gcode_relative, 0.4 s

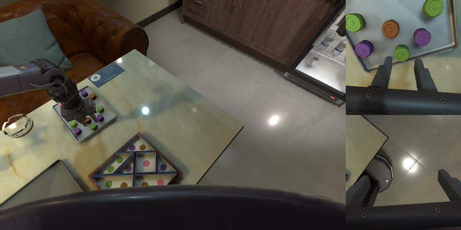R 457 -437 485, 1 0 -100, 0 -100 0, 110. L 477 346 66, 0 -1 -100, 35 -94 1, 35. Base. Camera 124 -2 695, 52 -1 -86, -2 -100 0

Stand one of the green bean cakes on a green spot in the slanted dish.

T1 G91 G1 X0.2 Y-0.3 Z-0.2
T2 G91 G1 X1.1 Y2.7 Z-27.2 A0.4 B0.5 C0.1 S30.1
